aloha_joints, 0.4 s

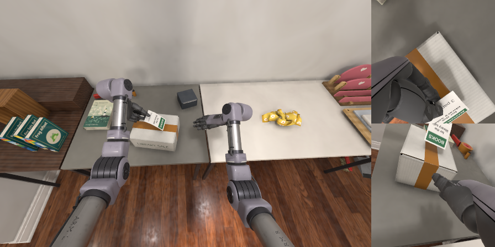R joints 38 -4 73 29 -98 -48, 590 -138 131, -17 2 -98, 48 87 -7, 28, tips 55 104 74, 30 141 100, 5 154 102, -20 145 98, -44 122 85. L joints 53 3 58 22 -111 88, 647 202 216, -9 -82 -57, -10 -56 82, 0, tips 16 -40 125, 21 -52 126, 5 -51 125, -12 -41 59, -28 -39 53. Torso joints 478. Base. Head 0 58. Camera 229 0 807, 53 0 -85, 0 -100 0
[0.929, 0.044, 1.009, 0.376, -1.937, 1.539, 0.00, 0.016, -0.040, 0.125, 0.021, -0.052, 0.126, 0.005, -0.051, 0.125, -0.012, -0.041, 0.059, -0.028, -0.039, 0.053, 0.658, -0.075, 1.275, 0.513, -1.712, -0.836, 0.29, 0.055, 0.104, 0.074, 0.030, 0.141, 0.100, 0.005, 0.154, 0.102, -0.020, 0.145, 0.098, -0.044, 0.122, 0.085, 0.478, 0.000, 0.000, 0.000, 0.000, 1.012]

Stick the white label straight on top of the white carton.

[0.935, 0.048, 0.994, 0.384, -1.936, 1.538, 0.00, 0.017, -0.047, 0.123, 0.021, -0.048, 0.124, 0.005, -0.049, 0.124, -0.011, -0.041, 0.059, -0.027, -0.039, 0.054, 0.659, -0.072, 1.273, 0.558, -1.714, -0.890, 0.29, 0.055, 0.104, 0.074, 0.030, 0.144, 0.096, 0.005, 0.153, 0.101, -0.020, 0.144, 0.098, -0.044, 0.122, 0.085, 0.478, 0.000, 0.000, 0.000, 0.003, 1.013]
